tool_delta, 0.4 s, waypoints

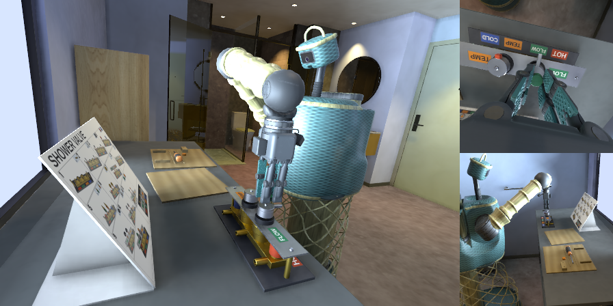R 111 217 496, 0 100 0, 28 0 -96, 20. Base. Camera 364, 2 25 97, 100 -9 0

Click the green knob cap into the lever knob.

R498499510500500500490 B500500499
